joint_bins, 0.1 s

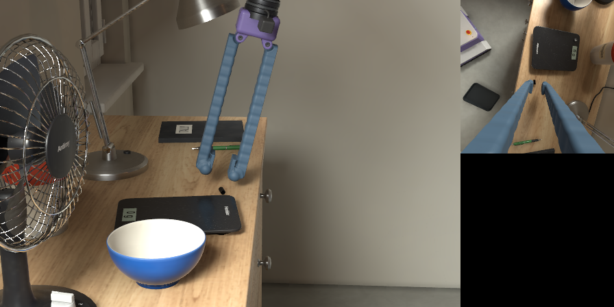R joints 63 44 98 15 26 54, 442 -710 57, 20 -15 -97, 75 -62 25, 32. Torso joints 217. Camera 1370 399 539, -62 -72 -30, -76 65 -1

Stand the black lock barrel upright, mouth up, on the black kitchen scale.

131 127 133 150 124 113 43 128
